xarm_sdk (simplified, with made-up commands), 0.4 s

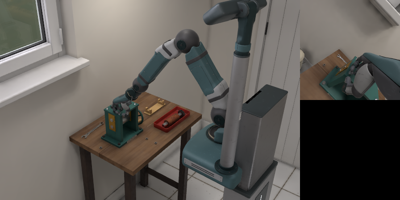R 596 71 182, 0 0 -100, 99 10 0, 11, tips 17 29 106, 17 67 108, 6 43 74. Base. Camera -554 1240 1266, 54 -66 -52, -77 -64 0
arm.set_servo_cartesian([595.9, 71.2, 182.0, 179.9, 0.1, 96.0])
arm.set_gripper_position(97)
arm.move_thumb(17.3, 28.9, 106.1)
arm.move_index(17.3, 66.7, 107.9)
arm.move_middle(6.2, 43.2, 73.7)
base.move(0.0, 0.0, 0.0)

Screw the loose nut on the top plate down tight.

arm.set_servo_cartesian([591.7, 59.5, 182.0, 179.9, 0.1, 94.9])
arm.set_gripper_position(82)
arm.move_thumb(17.2, 29.0, 106.0)
arm.move_index(17.6, 62.9, 107.3)
arm.move_middle(6.2, 43.2, 73.9)
base.move(0.0, 0.0, -0.1)
